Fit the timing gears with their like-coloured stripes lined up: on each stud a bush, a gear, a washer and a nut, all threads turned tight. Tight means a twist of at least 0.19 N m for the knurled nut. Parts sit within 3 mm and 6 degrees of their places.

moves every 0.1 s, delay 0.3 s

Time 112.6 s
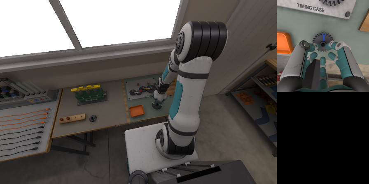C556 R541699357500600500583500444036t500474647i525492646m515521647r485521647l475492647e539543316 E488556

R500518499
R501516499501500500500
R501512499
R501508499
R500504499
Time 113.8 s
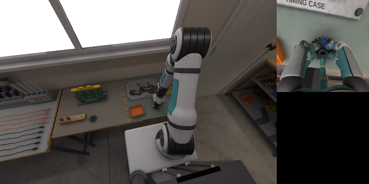C556 R540711357500600500583500444032t500476647i524492646m514520647r486520647l477493647e539551327 E488556

Rt500505500i496502500m499500500r503496500l505502500
Rt500500499i495501500r500500499l501501499
Rt500504498i496501498m496494497r503495497l505502497
Rt500511494i486504492m489485491r509486491l515505491
Rt500518490i478507485m484477484r515479485l524508485
Rt500520488i475508483m483476481r517477482l527509482
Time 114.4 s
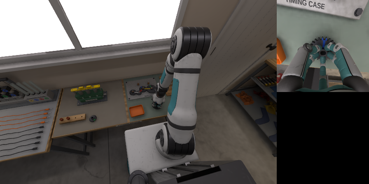C556 R540710357500600500583500444025t500481647i519494647m512517647r488517647l482494647e539551326 E488556

Rt500519489m484477482l526509483
Rr516479483
hold
hold
R501498499
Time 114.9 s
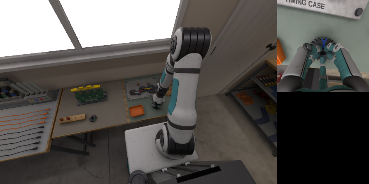C556 R540711357500600500583500444021t500482646i518494646m511515646r489515646l483494646e539551327 E488556

R501497499
R501494499
R500490500500499500500
R500487500500495500500
R500484500500491500500
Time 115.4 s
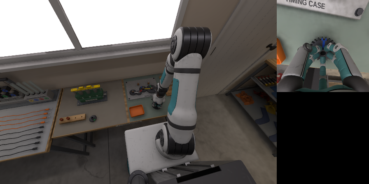C556 R540710356500600500583500444021t500482646i518494646m511515646r489515646l483494646e539550326 E488556

R499482501500486500500
R498481502500481500500
R496480505500476500500
R494480508500471500500
R492482511500468500500
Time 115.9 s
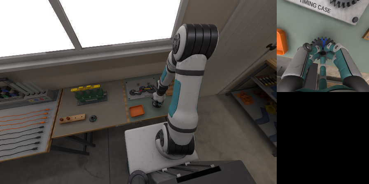C556 R540702357500600500593500463021t500482646i518494646m511515646r489515646l483494646e538545319 E488556

R490485514500466500500
R488488517500466500500
R486491518500466500500
R485494520500465501500
R484496521500465501500
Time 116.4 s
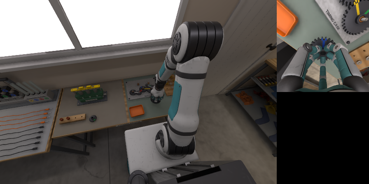C556 R535694365500600500597499523021t500482646i518494646m511515646r489515646l483494646e536542315 E488556

R485497521500466500500
R484497521500466500500
R484498521500465500500
R484498522501465500500
R485498522501466501500i476509483m483478482l525507483
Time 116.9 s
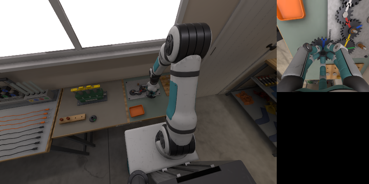C556 R526693376500600500562500578021t500482646i518494646m511515646r489515646l483494646e532546320 E488556

R484497521500466501500
R484498521500465500500
R485498521501465500500
R485497521501465500500
R484497521500466500500
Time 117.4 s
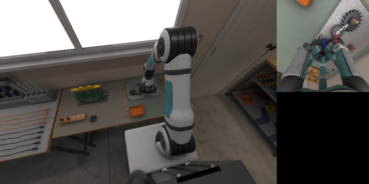C556 R517693389500600500499500600021t500482646i518495646m511515646r489515646l483494646e527551326 E488556

R484497522500466500500
R484498521501465500500
R485498521501465500500
R485498520501466500500
R487499518503469500500
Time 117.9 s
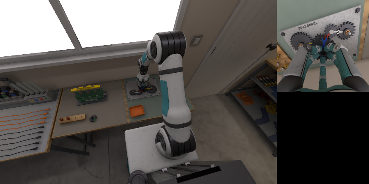C556 R507693401500600500437500578021t500482646i518495646m511515646r489515646l483494646e523557331 E488556

R489500515505473501500
R492500512504478501500
R494501509502483500500
R496502505501489499500
R498500502501494500500
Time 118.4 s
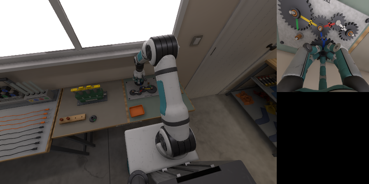C556 R500694411499600505406497533021t500482646i518495646m511515646r489515646l483494646e520562335 E488556

R501499500500497500500
R502498499
Rl525509483
hold
hold
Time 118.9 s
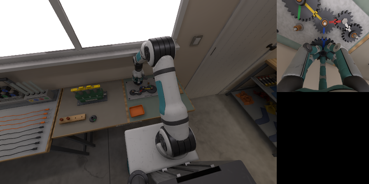C556 R499695413499600505402498521021t500482646i518495646m511515646r489515646l483494646e519564336 E488556

R502500499
R502502499
R502502499
R501502500
R501502500
R501502499
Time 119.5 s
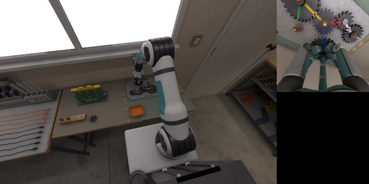C557 R499697413499600505402498522021t500482646i518495646m511515646r489515646l483494646e519565337 E488556

R501502499500499500500
R501503499499499500500
R501503500
R501503500
R501502499
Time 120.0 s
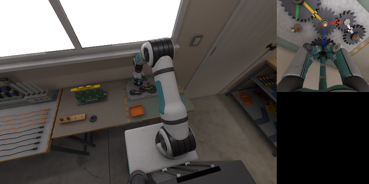C556 R499699413499600505402498521021t500482646i518495646m511515646r489515646l483494646e519566338 E488556

R501502499499500500500
R501502499
R501504499499500500500
R500503500499500500500
R500502500499500500500
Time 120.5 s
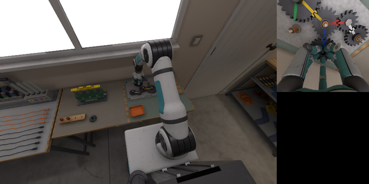C556 R499702413500600503402499521021t500482646i518495646m511515646r489515646l483494646e518569340 E488556

R500502499498500500500
R500503499
R500503499
R500503499
R501503499
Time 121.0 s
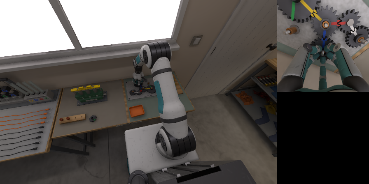C557 R499705413500600500402500521021t500482646i518495646m511515646r489515646l483494646e518572341 E488556

R500502499
R500500499
hold
hold
R501498499
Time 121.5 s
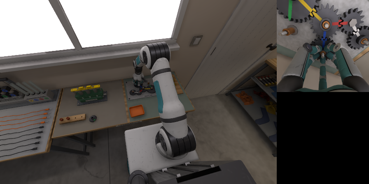C556 R499707413500600501402500521021t500482646i518494646m511515646r489515646l483494646e518573342 E488556

hold
hold
hold
R501497499
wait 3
R501499499t500513493i482507489m488484489r511485489l518506489
R501500499t500504498i495502497m496495497r504495497l506502497
R500500499t500499500i501500500m500501500r500501500l499500500
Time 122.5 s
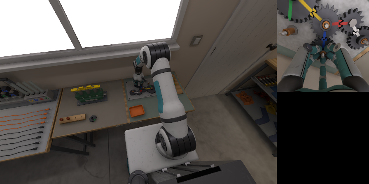C557 R499707413500600501402500521021t500482646i518495646m511515646r489515646l483494646e518573342 E488556

hold
Rt500499500m500501500r500501500
Ri500500499m501501500l500500499
Rt500497500i503499500m502503500r498502500l497499500
Rt500494500i506498500m504505500r496505500l494498500
Rt500493500m504506500r496506500l494498500
Rt500493500i503499500m504505500r496506500
R502498499t500495500m503504500
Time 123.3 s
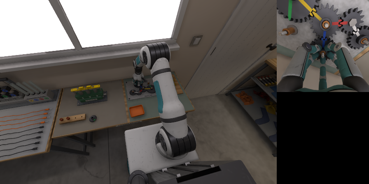C556 R499707414500600501402500521027t500479646i521493646m513518646r487517647l480493646e518573343 E488556

R502493498503500501500t500496500i500500501l499500500
R501484498505500501500t500500499i499500500m499500500r500499500l501501500
R500471498t500507498i491503496m494492496r506491496l510503496
R498462497t500500501i500499500m500499500r501499500l501500500
R491463491t500498501i499500500m500500501r501500500l501500500
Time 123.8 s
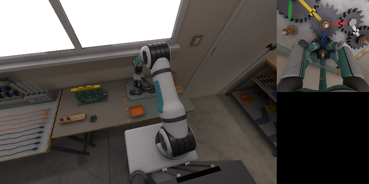C557 R499705413499600503402499521042t500471646i525492646m517524646r483524646l475491646e518569340 E488556

R483470483498500500500t500505498i493502497m495493497r505493497l507503497
R473480474496501499500t500501500i503500501m500501501r499501501l497499501
R466488468496500499500t500503499i498501499m498497499r502497499l502501499
R463494464t500498502i507498503m503504503r497504503l494498503
R463497463
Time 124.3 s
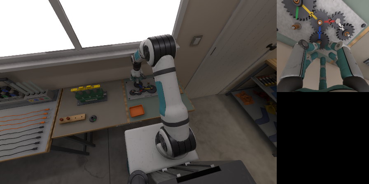C556 R493688408499600503402499521030t500475645i519494644m513518644r487517644l481494644e516559331 E488556

R463499463
R462499463m501501500
R462499463l499500500
R463499463
R463499464
